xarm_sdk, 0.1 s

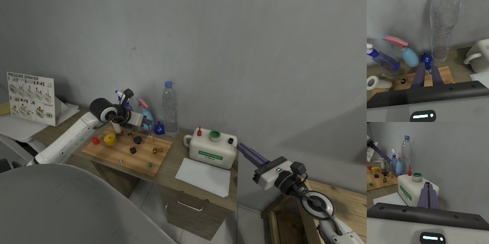R 568 65 159, 48 86 -17, 87 -49 0, 3. L 455 493 164, 68 15 -72, 21 -98 0, 19. Base. Head 36 40. Camera 139 49 594, 62 44 -64, 58 -81 0
right.set_servo_cartesian([567.9, 65.0, 159.3, -179.6, -80.2, 60.3])
right.set_gripper_position(22)
left.set_servo_cartesian([454.7, 493.2, 163.7, -179.9, -44.1, 11.9])
left.set_gripper_position(125)
base.move(0.0, 0.0, 0.0)
head.move(35.5, 40.0)

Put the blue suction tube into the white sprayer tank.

right.set_servo_cartesian([568.2, 64.8, 159.6, -179.8, -80.1, 60.5])
right.set_gripper_position(44)
left.set_servo_cartesian([454.7, 493.2, 179.7, -180.0, -44.1, 12.0])
left.set_gripper_position(0)
head.move(35.4, 40.1)
